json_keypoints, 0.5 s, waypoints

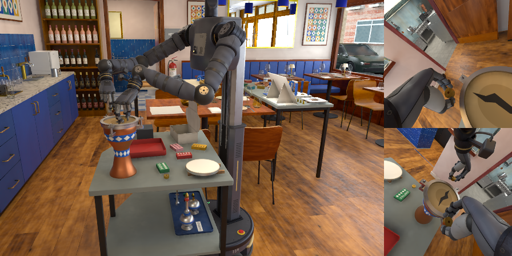R 592 -64 321, 0 0 -100, 17 98 0, 22, tips 15 28 125, 23 63 125, 6 67 126, -10 41 64, -21 39 59. L 593 156 313, 1 0 -100, -85 -53 -1, 21, tips 15 -29 124, 24 -64 126, 6 -65 125, -10 -43 56, -22 -42 51. Base. Camera 921 1419 666, -45 -84 -30, -88 47 0
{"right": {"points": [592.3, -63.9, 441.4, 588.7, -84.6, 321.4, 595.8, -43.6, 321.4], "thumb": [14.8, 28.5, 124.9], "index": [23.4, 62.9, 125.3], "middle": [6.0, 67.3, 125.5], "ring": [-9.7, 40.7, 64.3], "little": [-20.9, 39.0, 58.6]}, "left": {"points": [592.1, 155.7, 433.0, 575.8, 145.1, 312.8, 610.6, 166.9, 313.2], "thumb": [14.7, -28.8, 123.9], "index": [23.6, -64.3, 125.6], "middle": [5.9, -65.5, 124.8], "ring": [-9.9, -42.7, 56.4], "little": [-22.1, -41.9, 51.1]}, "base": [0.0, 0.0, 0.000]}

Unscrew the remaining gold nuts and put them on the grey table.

{"right": {"points": [539.0, -96.7, 395.8, 528.8, -112.8, 275.7, 549.4, -79.5, 275.9], "thumb": [14.8, 30.1, 124.6], "middle": [6.0, 65.0, 125.5], "ring": [-9.8, 40.7, 64.3], "little": [-20.6, 38.9, 58.6]}, "left": {"points": [490.7, 160.7, 370.0, 479.1, 155.2, 250.0, 502.4, 165.8, 250.0], "thumb": [15.6, -38.1, 122.0], "index": [22.6, -59.1, 124.2], "middle": [5.9, -62.3, 123.9], "ring": [-10.7, -42.7, 55.5], "little": [-21.8, -41.9, 51.1]}, "base": [-0.1, 0.0, 0.000]}
